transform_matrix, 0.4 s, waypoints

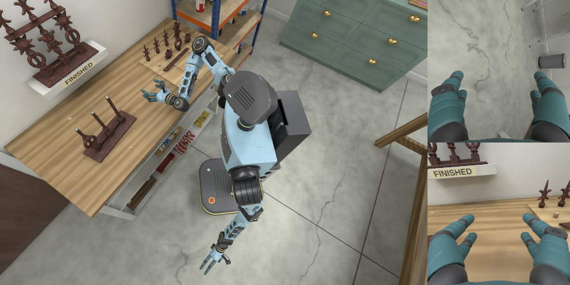R 462 -403 926, 75 -65 -15, -66 -75 -6, 79, tips 18 -48 131, 19 47 131, -19 48 131, -19 -48 131. L 196 517 427, 41 59 -70, 69 30 66, 112, tips 19 66 131, 19 -66 131, -19 -66 131, -19 66 131. Base. Camera 259 367 1827, -11 -42 -90, -99 11 7
right matrix: 0.070 -0.661 0.747 0.462 -0.142 -0.748 -0.648 -0.403 0.987 -0.061 -0.146 0.926; gripper: 0.079; thumb: 0.018 -0.048 0.131; index: 0.019 0.047 0.131; middle: -0.019 0.048 0.131; ring: -0.019 -0.048 0.131
left matrix: -0.599 0.688 0.410 0.196 0.751 0.303 0.587 0.517 0.280 0.659 -0.698 0.427; gripper: 0.112; thumb: 0.019 0.066 0.131; index: 0.019 -0.066 0.131; middle: -0.019 -0.066 0.131; ring: -0.019 0.066 0.131
base: 0.000 0.000 0.000

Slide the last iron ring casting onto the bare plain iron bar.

right matrix: 0.013 -0.664 0.748 0.345 -0.021 -0.748 -0.663 -0.546 1.000 -0.007 -0.023 0.945
left matrix: -0.599 0.688 0.410 0.195 0.751 0.304 0.586 0.516 0.279 0.658 -0.699 0.427
